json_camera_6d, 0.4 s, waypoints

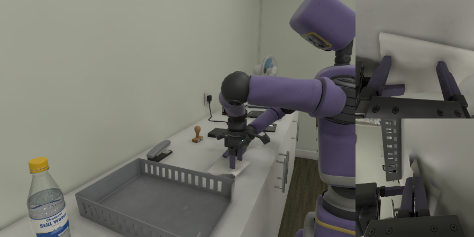R 185 145 893, -67 46 -58, 5 81 58, 2. L 214 155 846, 4 97 24, -54 23 -81, 68. Camera 387, -4 -97 -24
{"right": {"position": [0.185, 0.145, 0.893], "rotation": [-0.745, -0.360, 0.562, 0.050, 0.809, 0.585], "gripper": 0.002}, "left": {"position": [0.214, 0.155, 0.846], "rotation": [0.838, 0.099, -0.536, -0.544, 0.227, -0.808], "gripper": 0.068}}

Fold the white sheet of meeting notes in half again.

{"right": {"position": [0.188, 0.152, 0.896], "rotation": [-0.758, -0.167, 0.630, 0.251, 0.818, 0.518], "gripper": 0.000}, "left": {"position": [0.214, 0.165, 0.848], "rotation": [0.838, 0.099, -0.537, -0.545, 0.225, -0.808], "gripper": 0.068}}
